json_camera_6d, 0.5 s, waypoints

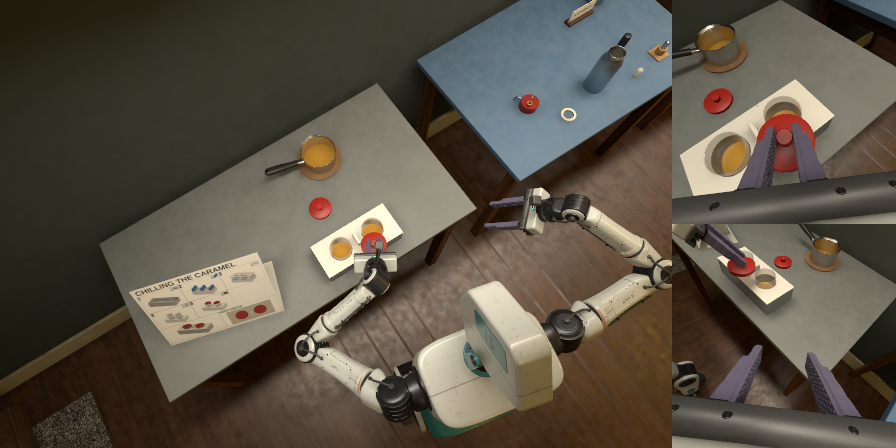R 487 -27 1417, -57 6 82, 31 -91 29, 64. L 126 63 1521, 5 -39 92, 100 -5 -7, 24. Base. Camera 1630, -8 -32 -94
{"right": {"position": [0.487, -0.027, 1.417], "rotation": [-0.759, -0.417, -0.499, 0.310, -0.906, 0.287], "gripper": 0.064}, "left": {"position": [0.126, 0.063, 1.521], "rotation": [-0.069, -0.920, -0.385, 0.997, -0.046, -0.069], "gripper": 0.024}, "base": [0.000, 0.000, 0.000]}

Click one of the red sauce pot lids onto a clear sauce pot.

{"right": {"position": [0.487, -0.026, 1.417], "rotation": [-0.759, -0.418, -0.499, 0.310, -0.906, 0.287], "gripper": 0.064}, "left": {"position": [0.125, 0.062, 1.522], "rotation": [-0.071, -0.920, -0.385, 0.997, -0.048, -0.068], "gripper": 0.000}, "base": [0.000, 0.000, 0.000]}
